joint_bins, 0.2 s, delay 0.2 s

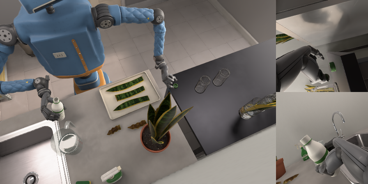R joints 42 51 -80 136 -40 -68 150, 456 -101 269, 62 71 -33, 78 -53 33, 37, tips 16 17 123, 26 69 125, 6 73 125, -15 76 121. L joints -8 82 -60 87 100 61 -77, 341 634 45, 62 68 -39, -78 61 -17, 32, tips 17 -13 123, 27 -81 125, 6 -43 75, -13 -40 67. Torso joints 394. Camera 893 224 1134, -45 11 -89, 27 96 -1

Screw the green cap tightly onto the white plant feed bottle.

128 128 128 128 128 128 128 59 128 128 128 128 128 128 128 128 128 128 128 128 131 123 129 120 124 124 131 85 128 132 128 129 125 129 128 127 130 128 128 130 128
